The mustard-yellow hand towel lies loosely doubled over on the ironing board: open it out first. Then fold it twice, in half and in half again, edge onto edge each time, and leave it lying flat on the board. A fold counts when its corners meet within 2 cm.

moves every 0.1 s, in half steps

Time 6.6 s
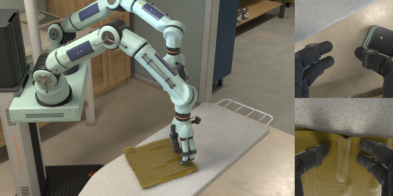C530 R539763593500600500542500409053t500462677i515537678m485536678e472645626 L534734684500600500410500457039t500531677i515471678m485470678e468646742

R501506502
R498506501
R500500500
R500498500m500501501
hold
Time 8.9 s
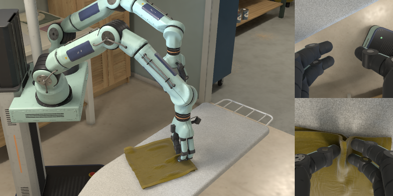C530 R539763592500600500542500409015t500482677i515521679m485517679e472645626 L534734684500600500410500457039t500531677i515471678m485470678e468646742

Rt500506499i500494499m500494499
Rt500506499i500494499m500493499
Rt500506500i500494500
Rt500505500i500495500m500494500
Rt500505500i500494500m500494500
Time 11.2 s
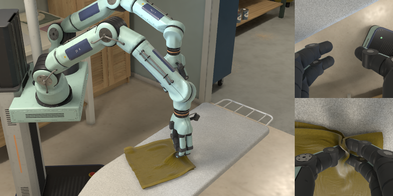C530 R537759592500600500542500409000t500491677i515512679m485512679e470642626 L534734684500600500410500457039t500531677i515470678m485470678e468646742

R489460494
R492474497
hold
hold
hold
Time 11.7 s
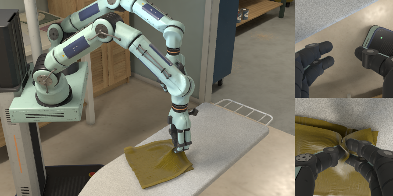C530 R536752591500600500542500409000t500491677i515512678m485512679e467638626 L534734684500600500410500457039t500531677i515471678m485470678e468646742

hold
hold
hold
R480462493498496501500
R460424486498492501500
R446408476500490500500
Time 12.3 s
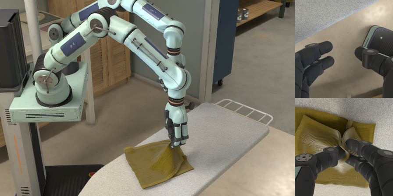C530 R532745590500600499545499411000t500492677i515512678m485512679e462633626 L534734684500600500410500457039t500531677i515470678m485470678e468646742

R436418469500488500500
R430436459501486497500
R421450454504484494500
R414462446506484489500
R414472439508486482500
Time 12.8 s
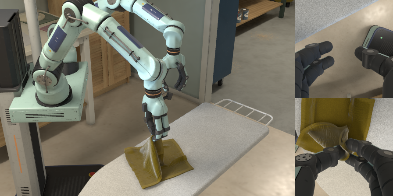C530 R510728577507600503557498418000t500492677i515512678m485512679e441620620 L534734684500600500410500457039t500531677i515470678m485470678e468646742

R416482434509486479500
R419490431507484480500
R425512431506484483500
R433536434503484486500
R445560438502486488500
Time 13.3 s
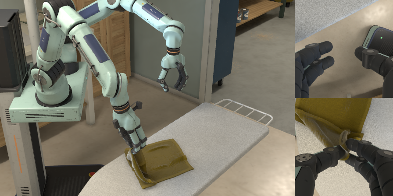C530 R491732559523597510568492427000t500492677i515512679m485511678e425617610 L534734684500600500410500457039t500531677i515470678m485470678e468646742

R455574445501488491500
R462584453500490494500
R471586458498492494500
R479574468
R487554479499496498500
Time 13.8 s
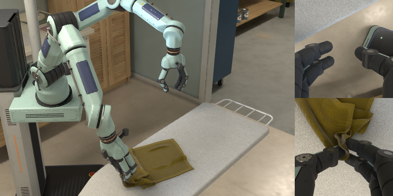C530 R483751549527596512572489431000t500492677i515512679m485511678e430628599 L534734684500600500410500457039t500531677i515470678m485470678e468646742

R494526490
hold
R500500500
hold
R500500500
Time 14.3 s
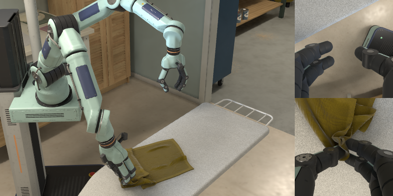C530 R482755547527596512573489432000t500492677i515512679m485511678e431630597 L534734684500600500410500457039t500531677i515470678m485470678e468646742

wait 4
Ri500490496m500490496
Rt500503497i500497498m500497498
Rt500488499i500510499m500510499
Rt500478500i500517500m500518500
Rt500477500i500519500m500519500
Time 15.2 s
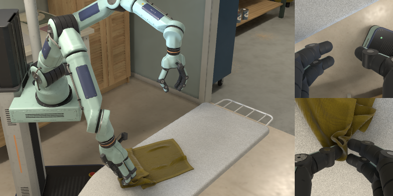C530 R482755547527596512573488432014t500482676i515519678m485518677e431630597 L534734684500600500410500457039t500531677i515470678m485470678e468646742

Rt500485500i500512500m500512500
Rt500495500i500504500m500505500
hold
Rt500501500
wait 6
R501488502496498506500 L497500488
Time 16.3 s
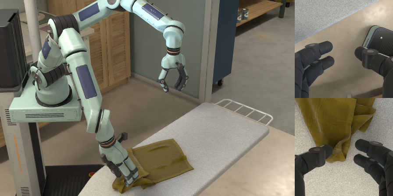C530 R482755547527596512573488432039t500468676i515529678m485530678e431630597 L534734684500600500410500457039t500531677i515470678m485470678e468646742

R503476503491496514500 L497500475
R509464507487490522500 L496502458
R513456510485486527500 L495502444
R520452513483478528500 L491504424
R530454521486470525500 L490506414500502500500
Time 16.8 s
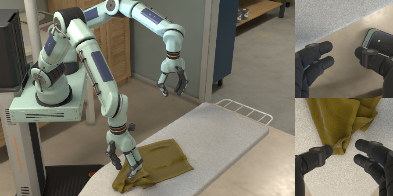C530 R484746549507600503581496442039t500468676i515529678m485530678e436625606 L533734672500600500410500457039t500531677i515470678m485470678e468652731

R554464533491460516500 L489508407497502499500
R575476543497452508500 L490510409496500495500
R589484551501450502500 L490514420494500491500
R594488553500454500500 L493514432492500490500
R593492551500454500500 L494514436490500491500
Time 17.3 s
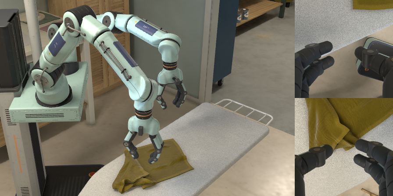C530 R501739559500600500597500476039t500468676i515529678m485530678e444627611 L530737651504600497409502458039t500531677i515470678m485470678e464665715

R596496552500454500500 L493516434490500491500
R596504548500454500500 L491520428489500489500
R596512548500452500500 L491522424487500488500
R593524545499452498500 L491528424484500487500
R587536541501456497500 L493530428484500487500
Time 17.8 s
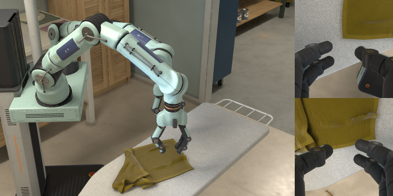C530 R529741573500600500597500524039t500468676i515529678m485530678e458637614 L528743630514598486410507457039t500531677i515470678m485470678e460671707

R571536532502466499500 L491526439486500491500
R549528521500476500500 L496518457488500492500
R526514511499486498500 L498510479
hold
L500498500
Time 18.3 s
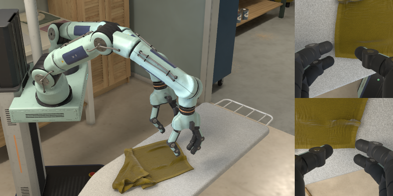C530 R541747578500600500590500543039t500468676i515529678m485530678e466645614 L527747620520596479410509457039t500531677i515470678m485470678e459673705

hold
R501500502t500498500i500503500m500502500 Lt500501500i500498500m500498500
R503508503499498498500 L503508501500502500500t500502500i500497500
R505520502501496497500 L505518502502504499500m500498500
R507534502501496497500 L510534505502506499500
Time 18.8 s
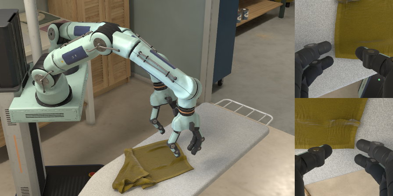C530 R541749578501600500590499544043t500467676i515532678m485532678e467646614 L527749620519596479410509458042t500533677i515468678m485469678e459675704

R510544503503496497500 L513542506502506499500
R508546503501496497500 L509546505502504499500
R503546501 L505544502502502499500
R500540500499498498500 L500540500
R500534500 L500534500
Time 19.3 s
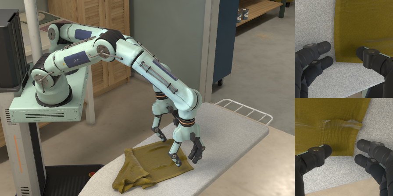C530 R543760579502600501589497546043t500467676i515532678m485532678e469652612 L529760621519596480408510461043t500533677i515468678m485468678e461682703

R500524500 L500524500
R500516500 L500518500
R500508500
L500508500
Lt500501500
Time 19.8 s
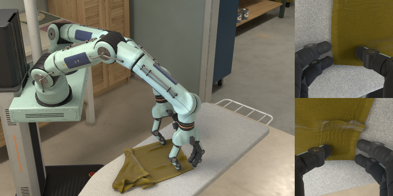C530 R543765579503600501589497546043t500467676i515532678m485532678e470653612 L529764621519596479408510461042t500533676i515468678m485468678e461684703

Rt500499501
L501506502
R500504504 L498506507503500501500t500502501
R501504508501502502500 L496504512506500504500
R502504516t500499501 L492504523509500505500
R502504523501504502500 L489504528511500506500t500502501
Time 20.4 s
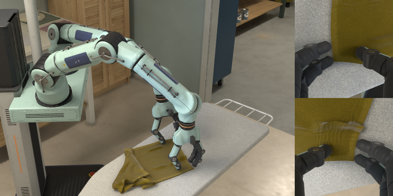C530 R543764579502600500589498546044t500466677i515532678m485532678e471653613 L529764622517597481408508461043t500533676i515468678m485468678e461684703

R500504526501506502500 L489504532511500506500
R501504525501506502500 L488506530510500509500
R501504525501504504500t500501500 L489506532511500511500t500502500
R502504527501504504500 L489506532509500512500
R502504527501506502500t500502499 L490506534509500512500
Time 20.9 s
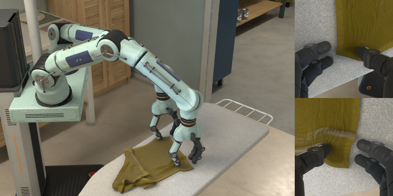C530 R543765585499600500591501542045t500464677i515532678m485532678e472653616 L525764630508599489408504461045t500535677i515468678m485468678e462684705

R501504525501506502500 L490506534507500512500
R501504523501504502500t500503499 L491506527506500510500
R500504517 L494504522505500507500t500499500
R500502511500502500500t500503499 L494504513
Lt500498500m500499501
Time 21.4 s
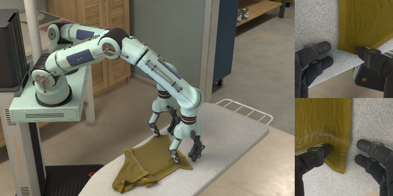C530 R543765589498600499592503540045t500465677i515532678m485532678e473652618 L524765636501600493408499461045t500536677i515468678m485469678e464683706

Rt500503500 Lm500498501
R501502504t500503500 Lt500498500
Lt500498500
R502502499 L500504500501502502500t500498500
R500504494t500504499 L500504496500504500500t500498500
R501504487502502499500 L500506489497506499500t500498500
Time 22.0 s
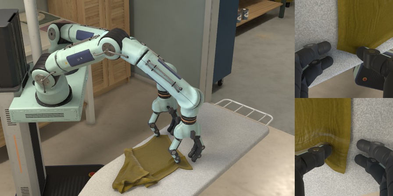C530 R543765588497600499592503539043t500467676i515532678m485532678e473652618 L523764636501600493407499462044t500534677i515468678m485468678e463685706

R501502480502504499500 L500504483495506498500
R499502477 L501504480495506498500
R497504475499502498500t500500501 L500504478494508496500m500498501
R496504474499504498500t500499501 L498504477494508496500
R496502474t500498501 L498504479495506498500
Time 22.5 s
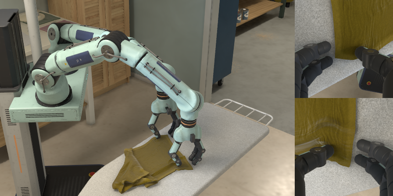C530 R543765583499600500593501536039t500470676i515532678m485532678e473654616 L523764631504599489405500468042t500532677i515468678m485467678e463685705

R498504477500502500500t500497501 L499504481495506498500t500501500
R498504484500502500500t500496501 L500504485
Rt500495501 Lt500502500
Rt500494501 L501504497m500499500
R500504496 Lt500502500
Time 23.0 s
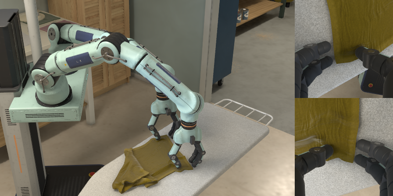C530 R543765581498600500594501535041t500469676i515532678m485532678e473655614 L523764629505599487405501470043t500532676i515468678m485467678e462686704

Rt500494501 Lt500502500
Rt500499501i500498500m500499500 Lt500499500i500502500m500501500
Rt500503500i500495500m500496500 L499504498t500496500i500506500m500505500
Rt500504500
Rt500504500i500495500m500496500 Lt500496500i500506500
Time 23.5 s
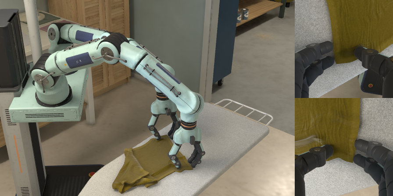C530 R543765580498600500594502535037t500469676i515529678m485529678e473655614 L523764629505599487405500470038t500531676i515472678m485470678e462686704

Rt500504500i500495500m500496500 Lt500495500i500506500m500505500
R501504497t500504500i500495500m500496500 Li500506500m500505500
R502506499t500504500i500495500m500496500 Lt500495500i500506500
Rt500504500i500495500m500496500 Lt500495500i500506500m500505500
Rt500499500i500495500m500496500 L500506500t500495500i500506500m500505500
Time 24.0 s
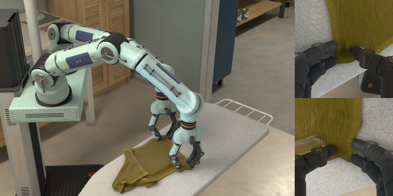C530 R542765580498600500594502535028t500472677i515522678m485523678e473655614 L523764629504599487405500470025t500526677i515481679m485476678e462686704

Ri500495500m500496500 Lt500495500i500506500m500505500
Ri500495500m500496500 L502508499t500494499i500506499m500505500
Ri500495500m500495500 Lt500499499i500506499m500505500
Ri500495500m500495500 Li500506499m500505500
Ri500495500m500495500 L500506500i500505500m500505500
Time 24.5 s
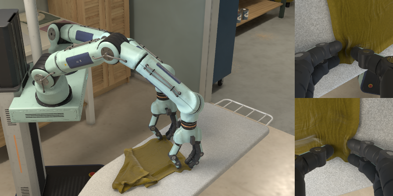C530 R543765580498600500594502535024t500470676i515515678m485517678e473655614 L524764629504599487405500470017t500524676i515489678m485482678e462686704

Ri500494500m500495500 Li500505500m500505500
Rt500499500i500494500m500495500 L499508498t500501500i500505500m500505500
R500508500i500494500m500495500 Li500505500m500505500
R500506500i500494500m500495500 Li500505500
Ri500494500m500495500 Li500505500m500505500
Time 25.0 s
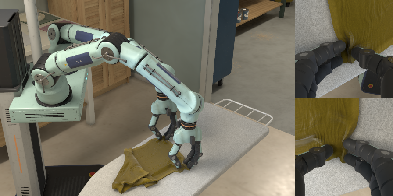C530 R543765580498600500594502535018t500469676i515507679m485511678e473655614 L524764629505599487405500470012t500525676i515495678m485487678e462686704

Ri500494500m500495500 L499506498
Rm500495500 Lt500501500m500505500
Rt500499500i500497499m500494499 Lm500505500
R499508498t500505499i500495497m500496498
Rt500516495i500487493m500489494 Lm500505500
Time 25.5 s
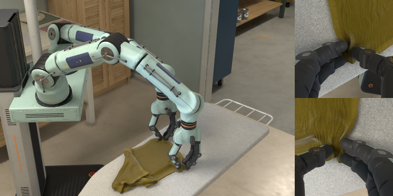C530 R543765580498600500594502535011t500469676i515502677m485504677e473655614 L524764629505599487405500470008t500526676i515498678m485493678e462686704

Rt500527490i500480489m500483490 L499508498m500505500
Rt500527489i500481489m500482490 Lt500496499i500503498m500503499
Rt500522491i500485491m500486493 L497506499t500485495i500512494m500510495
Rt500522491 Lt500474489i500519489m500517490
R500504500 Lt500474488i500519489m500518490
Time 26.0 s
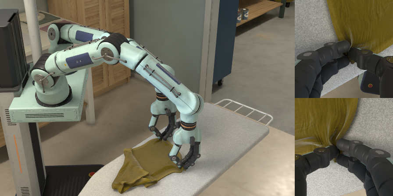C530 R543765580498600500594502535000t500478674i515496675m485497674e473655614 L523765629504599487405500470000t500519674i515502676m485500675e462686704

Rm500487493 L503506501
R500506500
Li500517490m500515492
L502506499
hold
R503506501
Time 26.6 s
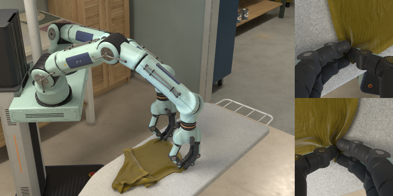C530 R543765580498600500594502535000t500478674i515496675m485497674e473655614 L523765629504599487405500470000t500519674i515502676m485501675e462686704

hold
hold
R500500500 L500500500
R498492501 L497494499501500497500
R496482500501500497500 L497484497503500497500
R495472498 L495474498502500495500t500482493i500514493m500512494
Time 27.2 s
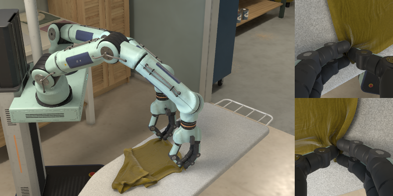C530 R542764580499600500594501535000t500479674i515496675m485497674e472654614 L523764628505599488405501470000t500518674i515502676m485501675e462684704

R494468496t500521491m500486492 L493470498502500495500t500488495i500510495m500507496
R493472498 L493470498504500494500t500493498i500506497m500504498
R496476500 L495478498
R496482500 L495484498
R498490501499500498500 L498492501
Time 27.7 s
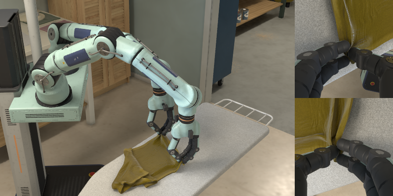C530 R541757579499600500594500535000t500479674i515497675m485497674e469649614 L522757628509599490405506470000t500519674i515502676m485500675e460678703

hold
R500500500
hold
R500492500 L500492500500498500500
R500454500501496502500 L495456498499492498500
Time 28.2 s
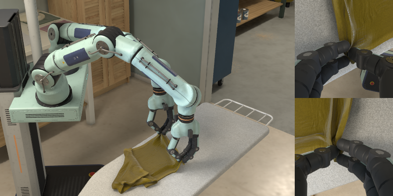C530 R541756579500600500594500535000t500479674i515497675m485497674e468648614 L522756628509599490405505469000t500519674i515502676m485500675e459678703

R498414501501492502500 L488414496497486497500
R496394501500490500500 L483392496493482498500t500491497i500507497m500506498
R496392501500490500500t500521491 L482392498493482498500t500492497i500506497m500505498
R498396501500488500500 L481396497493486498500
R496396500501488502500 L477394492493488498500t500492497
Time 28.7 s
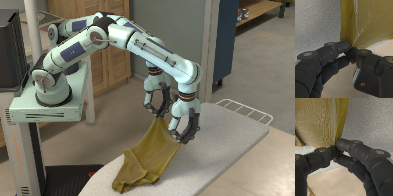C530 R540731579500600500590500544000t500479674i515497675m485497674e462639616 L518731626513598486410505456000t500519674i515502676m485500676e455660707

R494394500501488502500 L473394491492488497500
R494396500500488500500 L471396492492488497500
R494398502500486500500t500521491 L471398492493488498500
R496396500501486502500 L470398490491488499500
R496398501501486502500i500484491 L470396488488486498500
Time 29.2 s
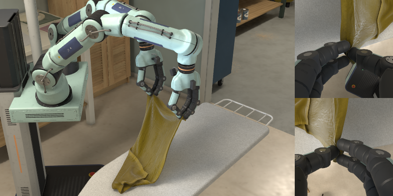C530 R539705579500600500585500553000t500480674i515497675m485497674e459634618 L511706624516597481415504447000t500519675i515502676m485500676e447647709

R497400503499484498500m500485492 L470398488487484499500
R496400506496478495500 L464400486485482500500
R497400508495476493500 L464400484482480498500
R495400510492476490500t500521490 L464400484480478497500
R495400510490478487500 L466400485480480497500
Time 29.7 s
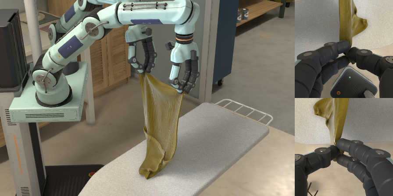C530 R538676580506600497572498569000t500480674i515497675m485497675e458631621 L502676619523592469427495432000t500519674i515502676m485500676e438635712

R492406507490486485500 L472408489481486497500
R494418502490492487500 L480418493483494496500
R496434501491496488500 L490432495486498493500e491476521
R496446501493500488500 L495444498489500494500e493480520
R494456500494500490500 L496458501491500495500e493482516
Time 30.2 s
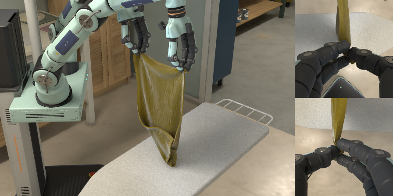C530 R537655581519598490566495575000t500480674i515497675m485497675e451625624 L497655617529586459431489428000t500519674i515502676m485500676e434629716

R493466498495500493500 L496468501494500496500e493486514
R498484501 L498482501495500498500e497492508
R503496501499500498500 L502494499497500499500e500498504
L500500500
hold
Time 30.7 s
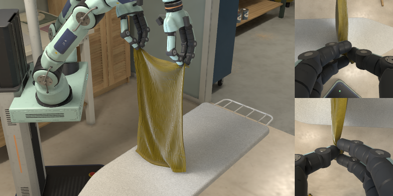C530 R537651581522597488566494575000t500480674i515497675m485497675e449623624 L497651617531584456431488429000t500518674i515505675m485499676e433627718

R498498501 Lt500491497i500504498m500507497
Lt500493497i500503498m500506497
hold
Lt500493497
R498498501
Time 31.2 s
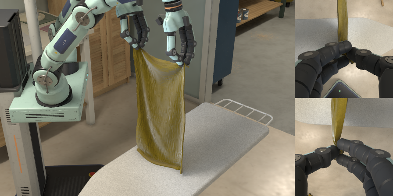C530 R536651581522597488566494575000t500480674i515497675m485497675e449623624 L497651617531584456431488429000t500518674i515505675m485499676e433627718

hold
hold
hold
hold
hold
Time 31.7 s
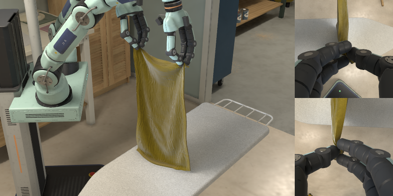C530 R536651581522597488566494575000t500480674i515497675m485497675e449623624 L497651617531584456431488429000t500518674i515505675m485499676e433627718

hold
hold
hold
hold
hold
